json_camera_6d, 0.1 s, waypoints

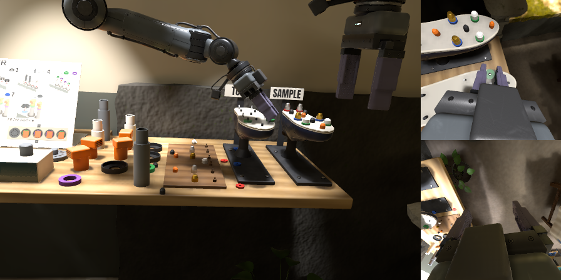R 241 -70 522, -6 96 27, 8 28 -96, 94. L 162 -69 867, 61 80 1, -31 24 -92, 22. Base. Camera 345, 6 -96 -27
{"right": {"position": [0.241, -0.070, 0.522], "rotation": [0.995, 0.038, 0.096, 0.081, 0.279, -0.957], "gripper": 0.094}, "left": {"position": [0.162, -0.069, 0.867], "rotation": [0.733, -0.555, -0.392, -0.307, 0.244, -0.920], "gripper": 0.022}, "base": [0.000, 0.000, 0.000]}

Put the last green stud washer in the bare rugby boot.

{"right": {"position": [0.241, -0.071, 0.521], "rotation": [0.995, 0.038, 0.096, 0.081, 0.279, -0.957], "gripper": 0.094}, "left": {"position": [0.161, -0.063, 0.869], "rotation": [0.734, -0.555, -0.392, -0.307, 0.244, -0.920], "gripper": 0.018}, "base": [0.000, 0.000, 0.000]}
